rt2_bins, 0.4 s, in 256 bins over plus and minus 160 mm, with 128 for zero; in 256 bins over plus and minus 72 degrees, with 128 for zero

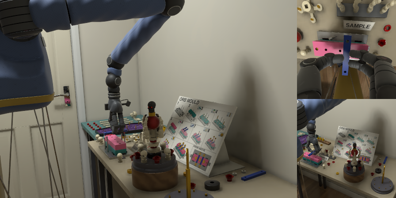R 469 57 105, -1 4 -100, 1 -100 -4, 11, tips 0 -18 158, 15 16 159, -15 16 159. Base. Camera 53 -1442 505, 37 92 -15, 92 -38 -5

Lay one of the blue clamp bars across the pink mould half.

0 128 127 124 128 128 128 255 128 128 128 128 128 128 128 128 128 128 128 128
